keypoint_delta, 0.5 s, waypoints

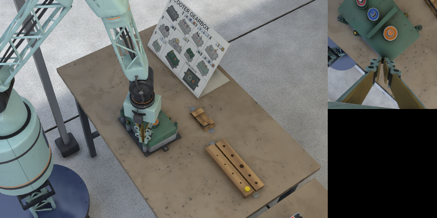R -77 1437 949, -1 100 -1, 95 0 -31, 7. Camera 1547, 0 80 60, 100 0 0

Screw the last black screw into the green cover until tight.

R500501499518500513482500494
